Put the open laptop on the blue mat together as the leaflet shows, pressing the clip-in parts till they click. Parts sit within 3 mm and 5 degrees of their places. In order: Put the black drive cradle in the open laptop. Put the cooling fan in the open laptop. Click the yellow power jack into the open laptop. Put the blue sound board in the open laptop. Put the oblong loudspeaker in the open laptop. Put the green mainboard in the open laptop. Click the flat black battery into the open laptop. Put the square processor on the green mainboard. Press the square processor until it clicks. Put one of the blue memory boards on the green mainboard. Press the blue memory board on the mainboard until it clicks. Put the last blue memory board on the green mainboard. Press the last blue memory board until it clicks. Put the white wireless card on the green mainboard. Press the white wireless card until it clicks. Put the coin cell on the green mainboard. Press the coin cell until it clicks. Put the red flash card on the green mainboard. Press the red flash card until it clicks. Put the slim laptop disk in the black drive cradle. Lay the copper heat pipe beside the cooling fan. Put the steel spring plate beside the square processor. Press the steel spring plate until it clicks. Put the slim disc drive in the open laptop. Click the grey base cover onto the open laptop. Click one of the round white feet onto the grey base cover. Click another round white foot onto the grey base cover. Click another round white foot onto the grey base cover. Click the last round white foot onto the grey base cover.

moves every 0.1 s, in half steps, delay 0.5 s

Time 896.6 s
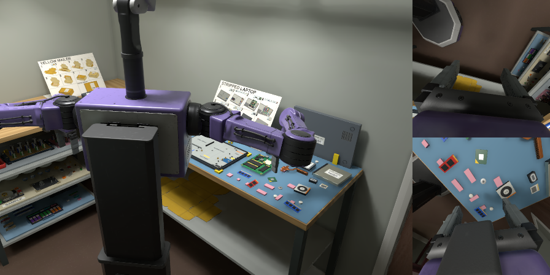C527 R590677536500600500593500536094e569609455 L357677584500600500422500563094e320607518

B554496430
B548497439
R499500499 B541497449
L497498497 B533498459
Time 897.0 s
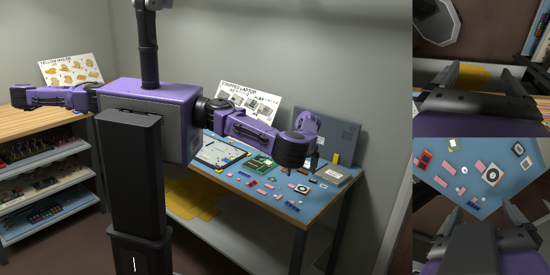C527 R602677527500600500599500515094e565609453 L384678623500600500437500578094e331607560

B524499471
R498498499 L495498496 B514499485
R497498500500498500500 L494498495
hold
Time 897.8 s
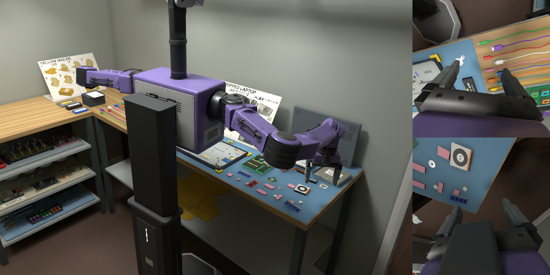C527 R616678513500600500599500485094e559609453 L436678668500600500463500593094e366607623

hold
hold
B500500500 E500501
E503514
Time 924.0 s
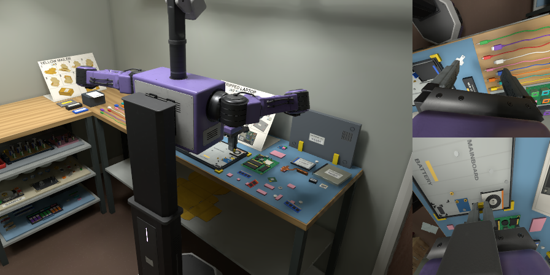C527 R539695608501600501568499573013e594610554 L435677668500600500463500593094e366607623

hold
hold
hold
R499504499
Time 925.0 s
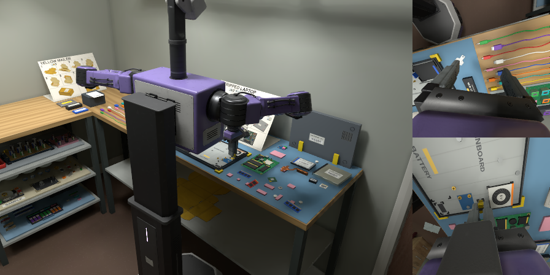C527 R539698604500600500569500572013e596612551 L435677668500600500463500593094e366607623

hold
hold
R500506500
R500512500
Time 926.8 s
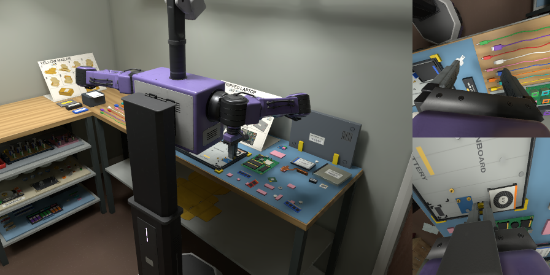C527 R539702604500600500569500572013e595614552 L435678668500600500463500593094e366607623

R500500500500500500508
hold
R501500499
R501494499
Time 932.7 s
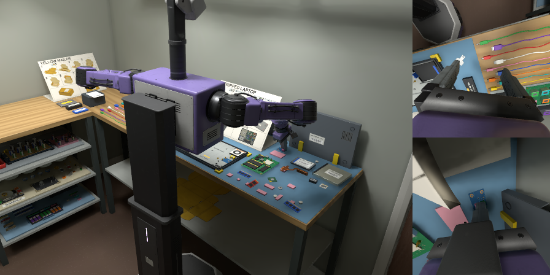C527 R609704630525594524569465563000e599616542 L435677668500600500463500593094e366607623

hold
hold
hold
hold
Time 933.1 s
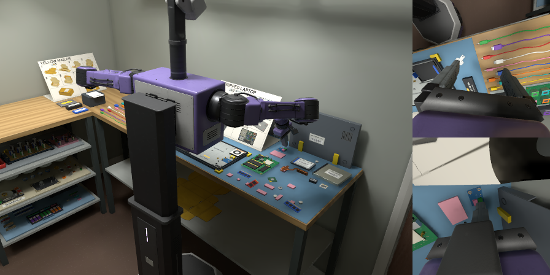C527 R609696630525594524569465563000e600612539 L435677668500600500463500593094e366607623

hold
hold
hold
R500500500491498508537
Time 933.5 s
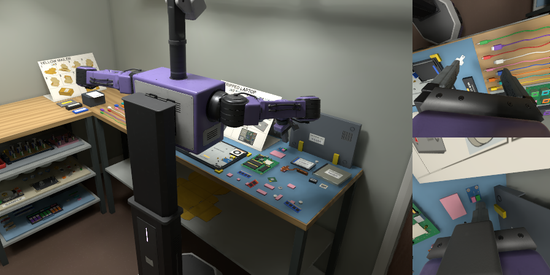C527 R609693630525594524569466563000e601611539 L435677668500600500463500593094e366607623

R499502501481498518500
R497502503471496531500
R496504504467494535500
R497506506471494531500
R498510507480496522500
R499508504489498511500
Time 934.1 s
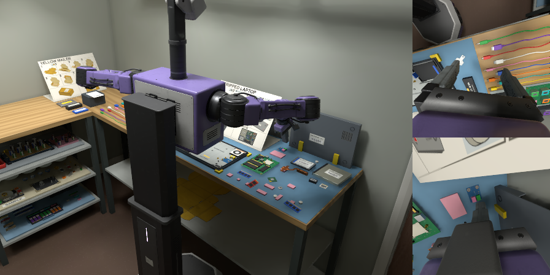C527 R609693630523595521570469564012e601611539 L435677668500600500463500593094e366607623

hold
hold
hold
hold
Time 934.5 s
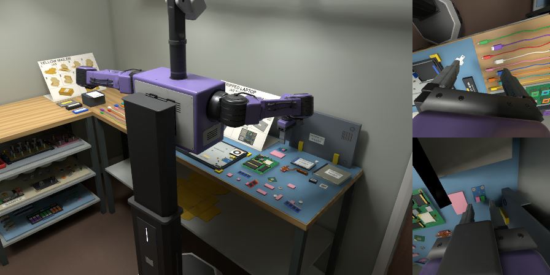C527 R608694631502600502571497570037e596613550 L435677668500600500463500593094e366607623

hold
hold
R500518500
R500534500e494524508
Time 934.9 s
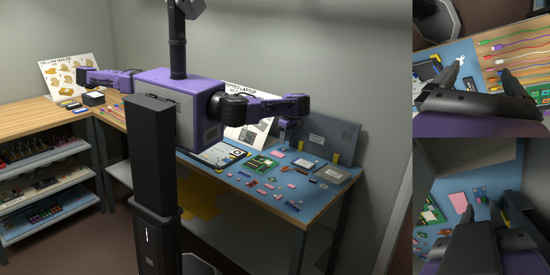C527 R608695631500600500571500570037e595614552 L435677668500600500463500593094e366607623

R499550499499500501500e490532510
R500552500
R500546500
R500534500
R499520499
R500508500
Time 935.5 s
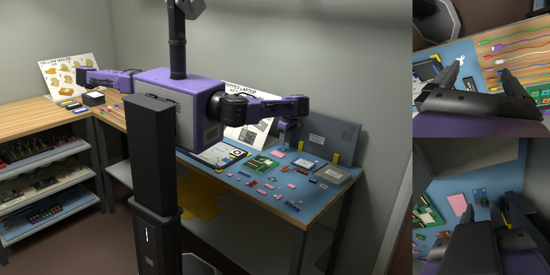C527 R608698631500600500571500570037e595615553 L435677668500600500463500593094e366607623

hold
hold
hold
R500498500500500500481
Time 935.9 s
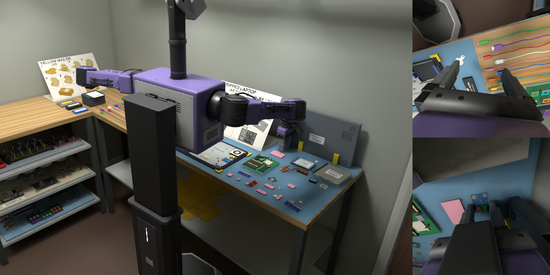C527 R608706631500600500571501570037e593620555 L435677668500600500463500593094e366607623

hold
hold
R501500499
hold
R501500499500500500490
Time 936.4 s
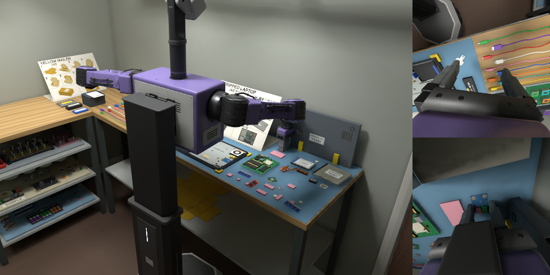C527 R608707631500600500571500570037e593620555 L435677668500600500463500593094e366607623

R500500500
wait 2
R499472499
R489446494
R456432475e529458455
R417442452e533458440
R386462435e531464437
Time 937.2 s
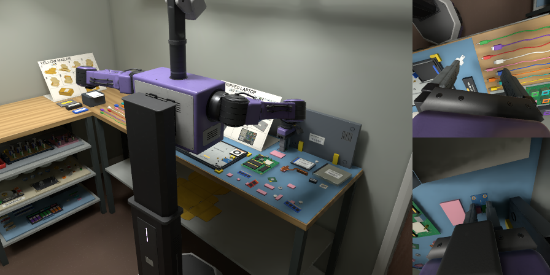C527 R608707631500600500571500570024e593620555 L435677668500600500463500593094e366607623

R374478428e523472444
R367492426499498501500e516478456
R365498427e510488468
R362500430e506488483
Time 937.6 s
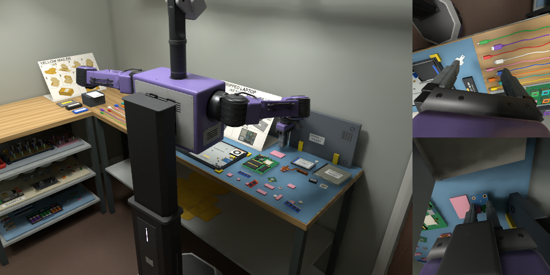C527 R604698629500600500571500570024e595616551 L435677668500600500463500593094e366607623

R361500434e500492500
R359502439499498501500e496498515
R358500446e490496535
R358506451e484502549
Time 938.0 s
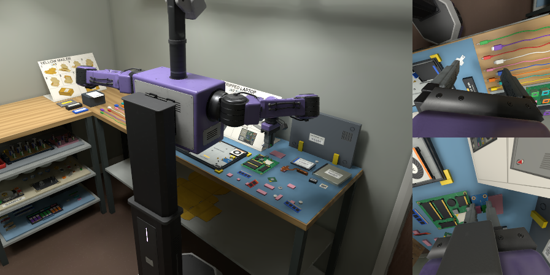C527 R582694616501600501571499571024e600610541 L435677668500600500463500593094e366607623

R366512457e477508562 Le499498501
R393522467e475518558
R428532478e478526544
R463526488
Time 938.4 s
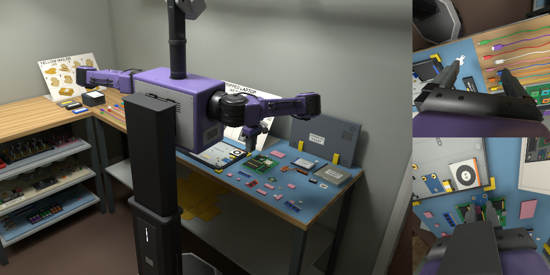C527 R558694605500600500570500571024e601608539 L435677668500600500463500593094e366607623

hold
hold
hold
hold
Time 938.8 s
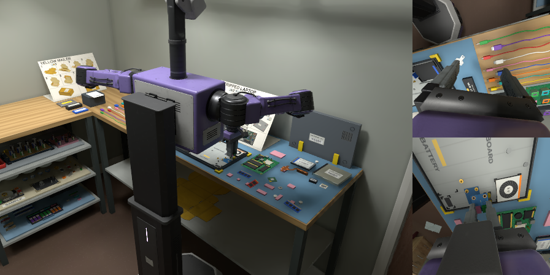C527 R534697598500600500570500572024e596610551 L435677668500600500463500593094e366607623

hold
hold
hold
R500504500500498500500
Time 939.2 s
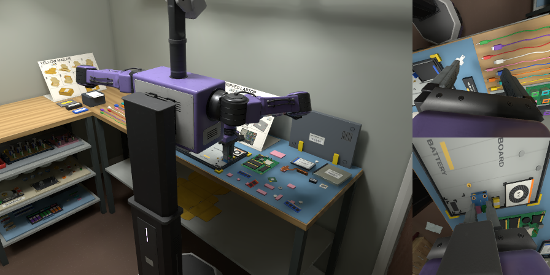C527 R533699597500600500570500572024e595612552 L435677668500600500463500593094e366606623

R501510499500496500500
R501514499
R501516499
R500514500
R500510500
R500506500
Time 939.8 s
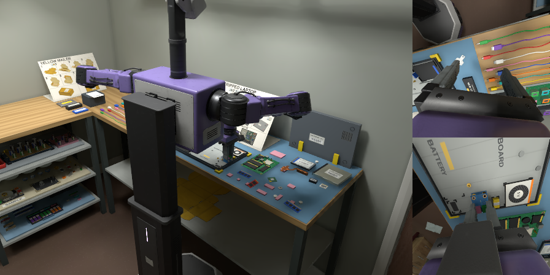C527 R533700597500600500569500572024e595612552 L435677668500600500463500593094e366606623

hold
hold
R500500500500500500510
R500500500500500500509
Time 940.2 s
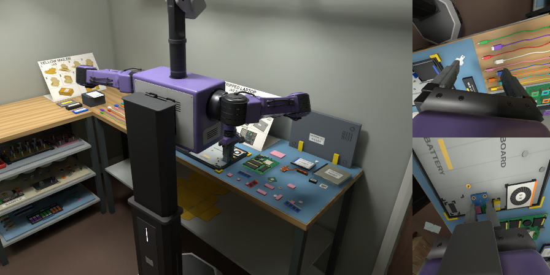C527 R533702597500600500569500573024e595613552 L435677668500600500463500593094e366606623

hold
hold
R501498499
R501490499
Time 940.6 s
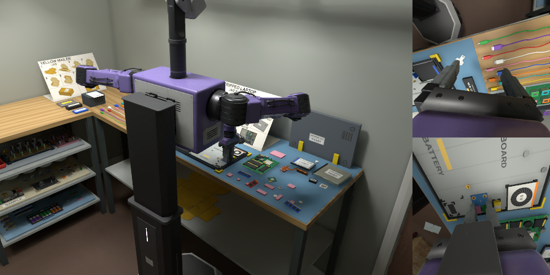C527 R533703597500600500569500573024e595614552 L435677668500600500463500593094e366606623

R500482500
R500474500
R500474500
R500480500
hold
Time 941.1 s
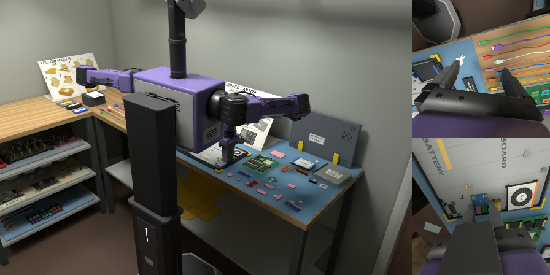C527 R533703597500600500569500573033e595614552 L435677668500600500463500593094e366606623

hold
hold
R521490493e510500476
R547482482500498500500e523488449 Le500508497
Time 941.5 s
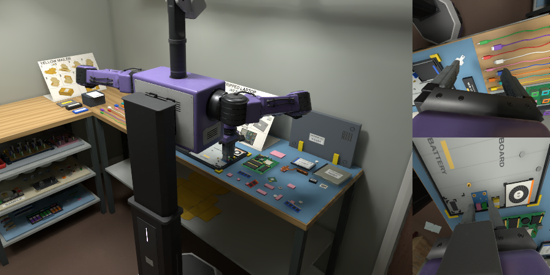C527 R533699597500600500569500573033e596611552 L435677668500600500463500593094e366606623

R588480464500496500500e538486402
R619488451500494500500e540486369
R639494443500492500500e532492349
R648498440499492499500e518496346
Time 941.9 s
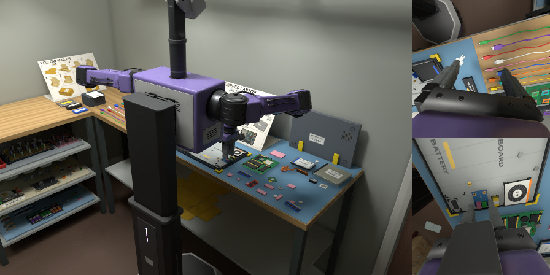C527 R533697597500600500569500573033e596610551 L435677668500600500463500593094e366606623

R647498438499490499500
R648498440499490499500
R646498441500490497500
R648498440500490497500
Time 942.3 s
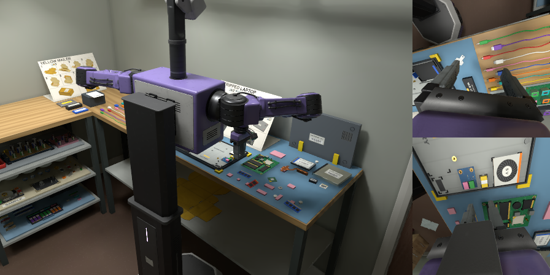C527 R552695589500600500566500575033e603608530 L435677668500600500463500593094e366607622

R648498440499490499500
R648500440499490499500
R646498441500490500500
R641498444500492500500
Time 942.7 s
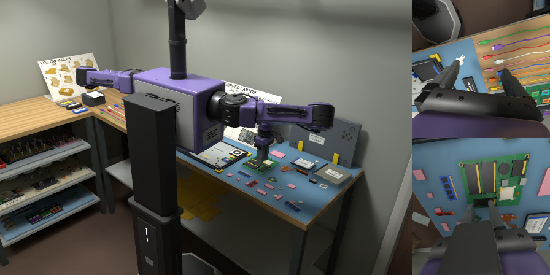C527 R578694579500600500562500579033e602607505 L435677668500600500463500593094e366607622

R618498452499494499500
R590498463499496499500
R551498481
hold
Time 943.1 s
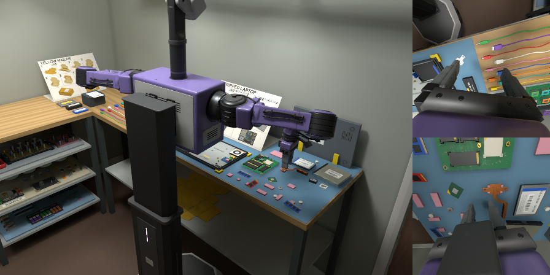C527 R604694568500600500556500583033e597607491 L435677668500600500463500593094e366607622

R506500500
hold
hold
hold
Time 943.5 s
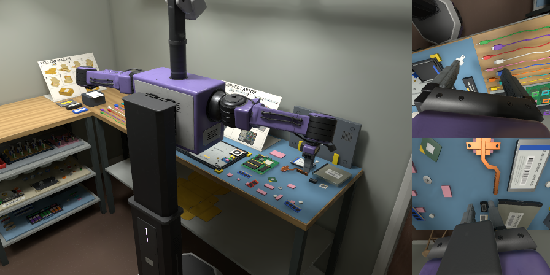C527 R621694561500600500554500584033e596608487 L436677668500600500463500593094e366607622

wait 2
R506514494500504500500
R514532489500508500500
R517548486500510500500
R516554490500510500500
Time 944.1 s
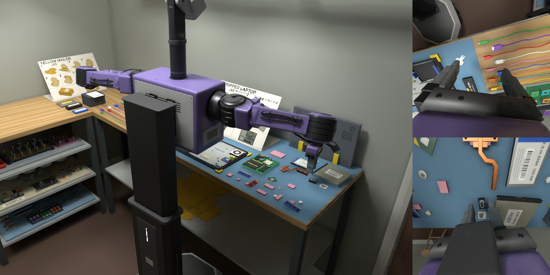C527 R623694561500600500554500584033e596608488 L435677668500600500463500593094e366607622

R510548493
R503536497
R500520500
R500508500501500499500
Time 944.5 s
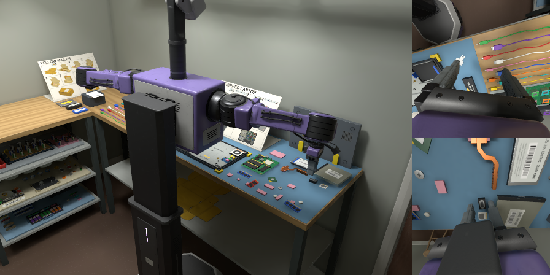C527 R624698559500600500557500582033e597608489 L435677668500600500463500593094e366607622

hold
hold
hold
R500500500500500500480
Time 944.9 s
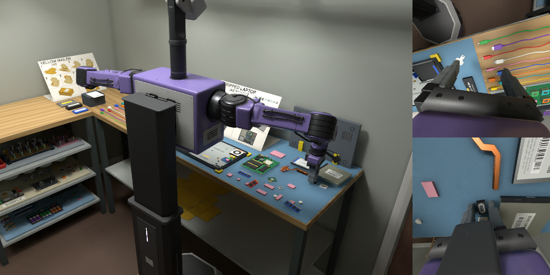C527 R625705559500600500559500581033e598609491 L436677668500600500463500593094e366607622

hold
hold
hold
hold
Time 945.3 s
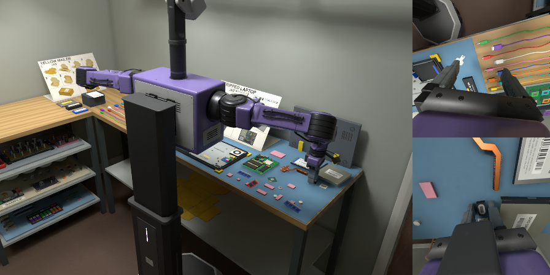C527 R626706559500600500559500581033e598609491 L435677668500600500463500593094e366607622

hold
R499472501500500500490
R487446504
R450432512500502500500
R408442523
R374462531499504501500
R360480533499504501500
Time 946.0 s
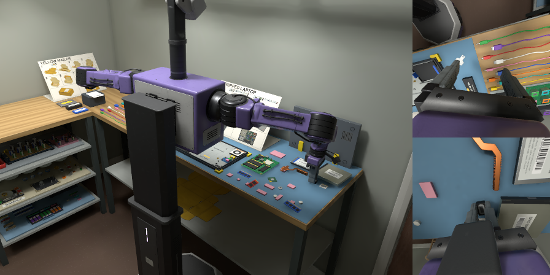C527 R626705559500600500559500581019e597609491 L435677668500600500463500593094e366607622

R354494536499504501500e508504517 Le500498500
R354500536501504501500e514504531
R354502536501506501500e519502548
R352500535501506501500e525498568
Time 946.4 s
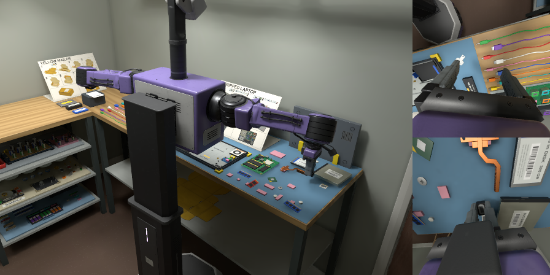C527 R618696560501600500560499580019e595608486 L436677668500600500463500593094e366607623

R351500536500506503500e530498588
R351500536500506503500e527502611
R352502538501506501500e524504628 Le500504497
R354500536500506500500e514506649
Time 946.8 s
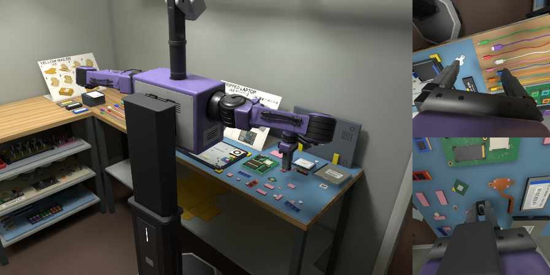C527 R593693567501600500562500579019e596608489 L435677668500600500463500593094e366607623

R354502536e502510660
R354502536500504503500e481514669
R357508536501504501500e464518669
R365516534501504501500e448528656
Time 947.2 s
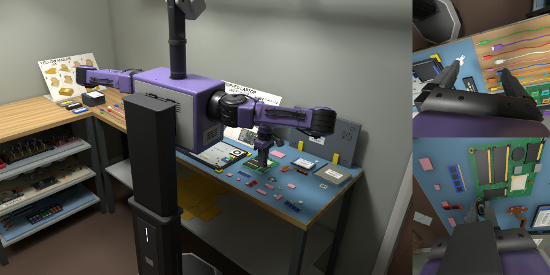C527 R567693573501600500565500576019e602608503 L435677668500600500463500593094e366606623

R394526525
R426534519
R463526511
R486514503
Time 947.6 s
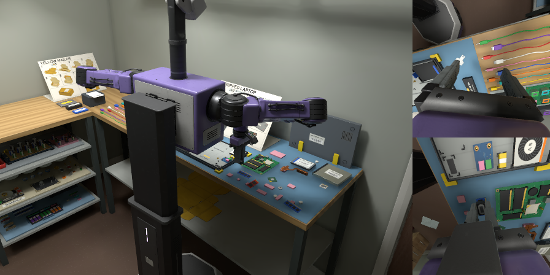C527 R541694580501600500567500574019e602609531 L435677668500600500463500593094e366607623

hold
hold
hold
hold
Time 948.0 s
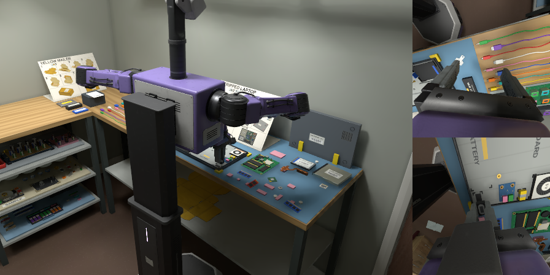C527 R521697585501600500568499573019e594614555 L435677668500600500463500593094e366607623

hold
hold
R503506503500502500500
R503510506
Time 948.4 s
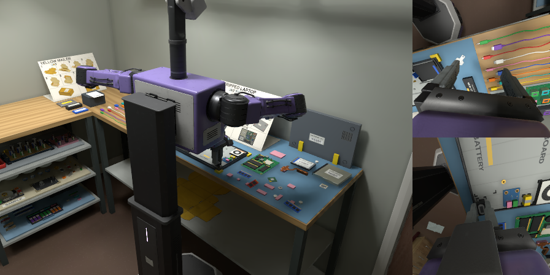C527 R519699585500600500568500573019e592616557 L435677668500600500463500593094e366607623

R501514504
R500514503
R500512500
R500508500
R500506500
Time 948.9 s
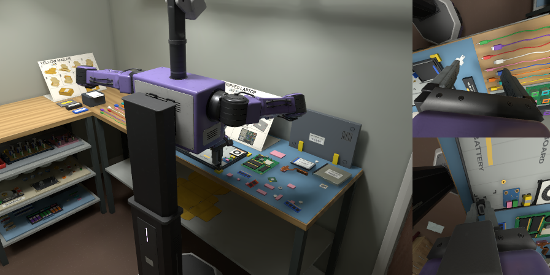C527 R519700585500600500569500572019e592616557 L435677668500600500463500593094e366607623

hold
hold
R500502500500502500510
R500500500500502500508
